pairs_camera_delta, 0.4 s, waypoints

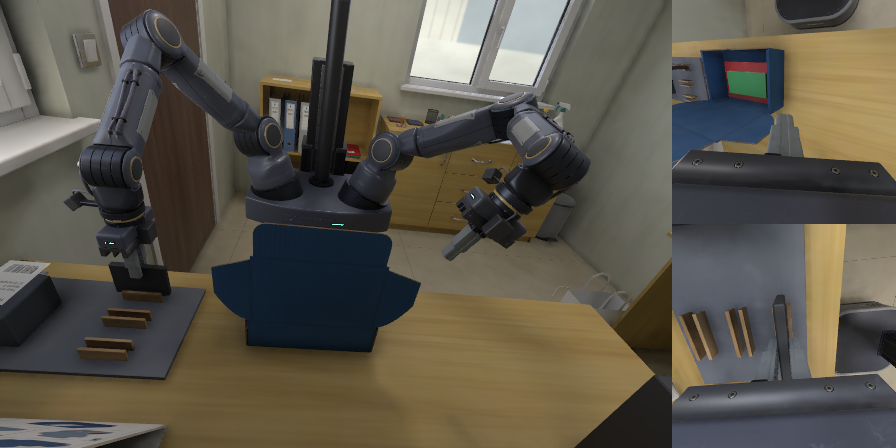R -405 92 651, -13 84 53, -1 -54 84, 12. L 217 54 602, -58 68 46, 82 52 26, 0. Base. Camera 560, 12 -84 -53

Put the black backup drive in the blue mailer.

R: position x=+10 y=-65 z=-41 rotation rx=+0.0 ry=+0.1 rz=+0.0 grip=-12 | L: position x=+0 y=+0 z=+0 rotation rx=-0.1 ry=-0.1 rz=+0.1
